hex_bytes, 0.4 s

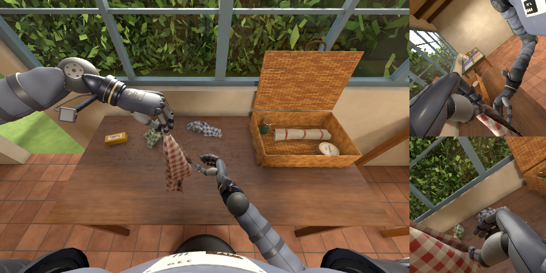R -17 573 311, -85 34 41, 44 0 90, 25, tips 15 28 124, 21 67 125, 4 69 125, -12 69 121, -28 71 109. L -109 333 281, 34 94 -3, -93 34 9, 0, tips 13 -40 125, 20 -50 125, 4 -49 126, -13 -47 122, -28 -49 109. Base. Head 0 52. Camera 802, 0 79 62, 100 0 0

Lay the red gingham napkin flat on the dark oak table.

82985C8EA8F27F479FB5E8007E080680D80A8028007F47FF800800800800800800800800800800800800FFF800800800800800800800800800800800800800800800800800800800800
